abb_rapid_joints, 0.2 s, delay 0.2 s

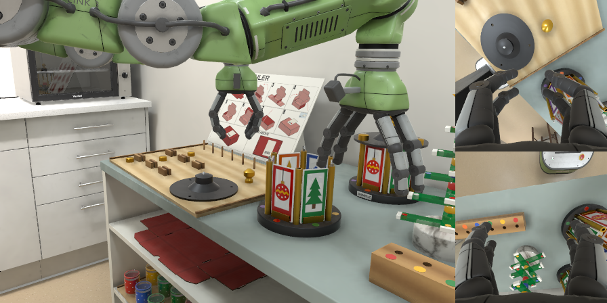R joints 18 -17 86 37 130 135 21, 484 -332 176, 0 0 -100, 0 100 0, 126, tips 18 -74 147, 18 74 147, -18 74 147, -18 -74 147. L joints -21 -11 76 44 52 -138 -138, 490 43 167, 0 0 -100, 86 -52 0, 43, tips 18 29 146, 18 -30 147, -18 -30 146, -18 29 146. Torso joints 819. Base. Camera 1 -714 353, 51 82 -25, 85 -52 1
T_ROB_R: MoveAbsJ [18.4,-17.2,86.1,37.3,129.8,134.8,21.3], vmax, fine, tool0;
T_ROB_R: g_MoveTo 126.1;
T_ROB_R: Set_thumb [18.4,-73.8,146.7];
T_ROB_R: Set_index [18.4,73.7,146.7];
T_ROB_R: Set_middle [-18.4,73.7,146.7];
T_ROB_R: Set_ring [-18.4,-73.7,146.7];
T_ROB_L: MoveAbsJ [-20.8,-11.5,75.7,43.6,52.3,-137.7,-138.2], vmax, fine, tool0;
T_ROB_L: g_MoveTo 43.1;
T_ROB_L: Set_thumb [18.4,29.5,146.3];
T_ROB_L: Set_index [18.4,-29.6,146.5];
T_ROB_L: Set_middle [-18.4,-29.7,146.3];
T_ROB_L: Set_ring [-18.4,29.5,146.1];
Set_torso [819.4];
Set_base [0.0,0.0,0.0];

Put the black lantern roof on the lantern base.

T_ROB_R: MoveAbsJ [18.4,-17.1,86.0,37.3,129.8,134.8,21.4], vmax, fine, tool0;
T_ROB_L: MoveAbsJ [-17.0,-20.1,79.1,47.0,50.1,-134.5,-127.6], vmax, fine, tool0;
T_ROB_L: g_MoveTo 43.2;
T_ROB_L: Set_thumb [18.3,29.5,146.3];
T_ROB_L: Set_index [18.4,-29.7,146.5];
T_ROB_L: Set_middle [-18.4,-29.9,146.2];
T_ROB_L: Set_ring [-18.4,29.6,146.0];
Set_base [0.0,-0.1,0.0];
